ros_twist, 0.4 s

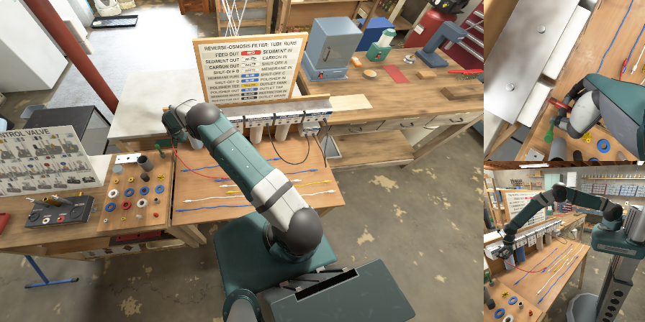R 714 309 199, 46 64 -62, -14 -63 -76, 1, tips 17 34 106, 19 56 108, 6 45 63. Base. Head -18 58. Camera 5 152 980, 50 -16 -85, -31 -95 0

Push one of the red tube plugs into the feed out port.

twist: {linear: {x: 0.016, y: -0.004, z: 0.001}, angular: {x: 0.00, y: 0.00, z: 0.00}}
gripper: {position: 0.000}
thumb: {thumb_x: 0.000, thumb_y: 0.000, thumb_z: 0.000}
index: {index_x: 0.000, index_y: 0.000, index_z: 0.000}
middle: {middle_x: 0.000, middle_y: 0.000, middle_z: 0.000}
cmd_vel: {linear: {x: 0.000, y: 0.000}, angular: {z: 0.000}}
head: {pan: 0.00, tilt: 0.00}
